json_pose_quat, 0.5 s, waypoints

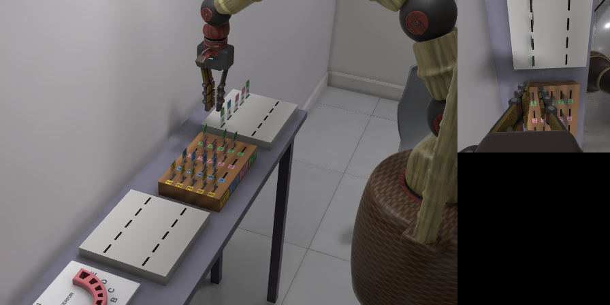R 697 38 136, -1 1 -100, -96 -29 0, 16. Base. Camera -365 1246 1083, 52 -63 -57, -76 -65 3
{"arm": {"position": [0.697, 0.038, 0.136], "rotation": [0.001, -0.803, 0.596, 0.004], "gripper": 0.016}, "base": [0.000, 0.000, 0.000]}

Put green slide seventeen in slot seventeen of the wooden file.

{"arm": {"position": [0.714, -0.020, 0.124], "rotation": [-0.002, -0.803, 0.595, 0.001]}}
